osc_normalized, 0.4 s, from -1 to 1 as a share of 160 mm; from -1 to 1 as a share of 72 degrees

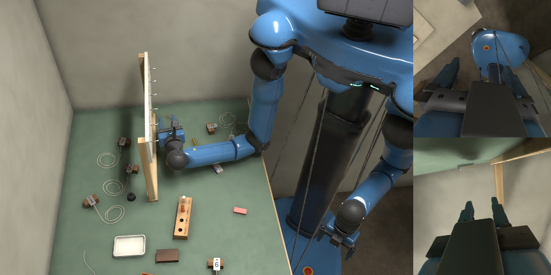R 230 -540 947, -60 -79 -12, 80 -60 -2, 40. L 213 207 817, 0 0 -100, 0 -100 0, 94. Base. Camera 963 274 2093, -50 -42 -76, -64 77 0

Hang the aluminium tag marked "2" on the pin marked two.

[0.211, -0.325, -0.048, -0.003, -0.018, -0.022, 0.14, 0.000, 0.000, 0.000, 0.000, 0.000, 0.000, -1.00, 0.000, 0.000, 0.000]
